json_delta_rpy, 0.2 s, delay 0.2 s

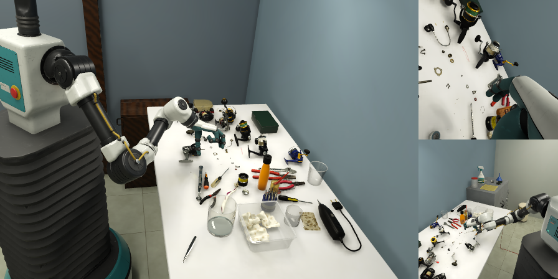R 391 -481 99, -8 -38 -92, 87 -48 12, 85, tips 15 -3 125, 24 97 125, 6 97 125, -10 40 66, -21 39 60. Camera -636 -1075 877, 73 43 -53, 54 -84 8

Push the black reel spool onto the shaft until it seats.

{"arm": {"position": {"x": 2.0, "y": -42.2, "z": -10.1}, "rotation": {"roll": -8.7, "pitch": 5.1, "yaw": 9.8}}}
